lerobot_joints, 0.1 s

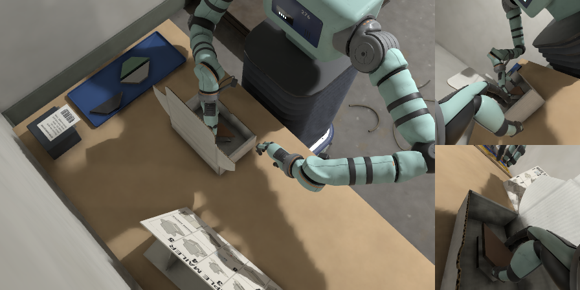R joints 32 16 -37 112 54 -97 40, 423 6 857, 1 1 -100, 70 72 2, 40, tips 13 13 104, 18 66 105, 3 66 105. L joints 37 81 -40 115 141 -59 -48, 394 219 953, 2 -26 -97, -8 96 -26, 40, tips 12 -13 105, 17 -66 105, 3 -65 105. Torso joints 258. Base. Camera 853 487 2194, -28 -29 -92, -74 67 1
{"right_j1.pos": 31.8, "right_j2.pos": 16.1, "right_j3.pos": -37.0, "right_j4.pos": 112.5, "right_j5.pos": 54.4, "right_j6.pos": -97.2, "right_j7.pos": 39.8, "right_grip.pos": 50, "right_thumb_x.pos": 12.7, "right_thumb_y.pos": 13.1, "right_thumb_z.pos": 104.1, "right_index_x.pos": 17.8, "right_index_y.pos": 66.0, "right_index_z.pos": 105.2, "right_middle_x.pos": 3.2, "right_middle_y.pos": 66.2, "right_middle_z.pos": 105.2, "left_j1.pos": 37.0, "left_j2.pos": 80.7, "left_j3.pos": -39.6, "left_j4.pos": 114.8, "left_j5.pos": 141.0, "left_j6.pos": -59.3, "left_j7.pos": -47.7, "left_grip.pos": 49, "left_thumb_x.pos": 12.4, "left_thumb_y.pos": -13.2, "left_thumb_z.pos": 104.6, "left_index_x.pos": 17.5, "left_index_y.pos": -65.6, "left_index_z.pos": 105.0, "left_middle_x.pos": 3.4, "left_middle_y.pos": -65.3, "left_middle_z.pos": 105.3, "t1.pos": 257.9, "forward.pos": 0.0, "left.pos": 0.0, "turn_left.pos": 0.0}

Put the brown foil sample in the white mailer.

{"right_j1.pos": 29.5, "right_j2.pos": 16.5, "right_j3.pos": -38.6, "right_j4.pos": 109.7, "right_j5.pos": 50.1, "right_j6.pos": -90.4, "right_j7.pos": 35.8, "right_grip.pos": 32, "right_thumb_x.pos": 13.6, "right_thumb_y.pos": 25.4, "right_thumb_z.pos": 102.3, "right_index_x.pos": 17.6, "right_index_y.pos": 58.1, "right_index_z.pos": 104.2, "right_middle_x.pos": 3.3, "right_middle_y.pos": 61.3, "right_middle_z.pos": 104.2, "left_j1.pos": 37.0, "left_j2.pos": 80.7, "left_j3.pos": -39.5, "left_j4.pos": 114.7, "left_j5.pos": 141.1, "left_j6.pos": -59.4, "left_j7.pos": -47.8, "left_grip.pos": 50, "left_thumb_x.pos": 12.5, "left_thumb_y.pos": -13.0, "left_thumb_z.pos": 104.6, "left_index_x.pos": 17.5, "left_index_y.pos": -65.5, "left_index_z.pos": 105.0, "left_middle_x.pos": 3.4, "left_middle_y.pos": -65.8, "left_middle_z.pos": 105.3, "t1.pos": 257.9, "forward.pos": 0.3, "left.pos": -0.1, "turn_left.pos": 0.0}
